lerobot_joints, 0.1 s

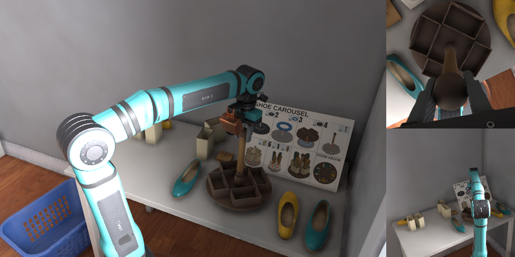R joints 43 -13 105 0 88 167, 397 -319 273, 0 0 -100, -51 -86 0, 37. Camera -599 -334 925, 83 17 -53, 20 -98 0
{"j1.pos": 43.5, "j2.pos": -12.8, "j3.pos": 104.6, "j4.pos": -0.1, "j5.pos": 88.0, "j6.pos": 167.1, "grip.pos": 33}

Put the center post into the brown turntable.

{"j1.pos": 43.4, "j2.pos": -12.8, "j3.pos": 104.6, "j4.pos": -0.1, "j5.pos": 88.0, "j6.pos": 155.7, "grip.pos": 43}
